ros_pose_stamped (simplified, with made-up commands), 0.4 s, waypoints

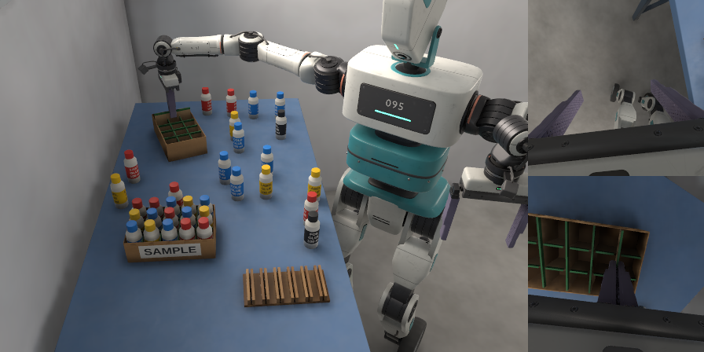R 171 -812 84, 0 0 -100, -54 -84 0, 2. L 360 300 213, 0 0 -100, 42 -91 0, 128. Base. Camera 1226 332 919, -66 -46 -60, -57 82 0
right_pose: {position: {x: 0.1713, y: -0.8124, z: 0.0835}, orientation: {x: 0.960, y: -0.280, z: -0.001, w: 0.002}}
right_gripper: {position: 0.0019}
left_pose: {position: {x: 0.3601, y: 0.3000, z: 0.2135}, orientation: {x: 0.976, y: 0.217, z: 0.000, w: 0.002}}
left_gripper: {position: 0.1280}
base: {forward: 0.0000, left: 0.0000, turn_left: 0.000}

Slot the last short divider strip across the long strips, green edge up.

right_pose: {position: {x: 0.1719, y: -0.8120, z: 0.0600}, orientation: {x: 0.960, y: -0.280, z: 0.001, w: 0.002}}
right_gripper: {position: 0.0000}
left_pose: {position: {x: 0.3602, y: 0.2999, z: 0.2136}, orientation: {x: 0.976, y: 0.217, z: 0.000, w: 0.001}}
base: {forward: 0.0000, left: -0.0001, turn_left: 0.000}
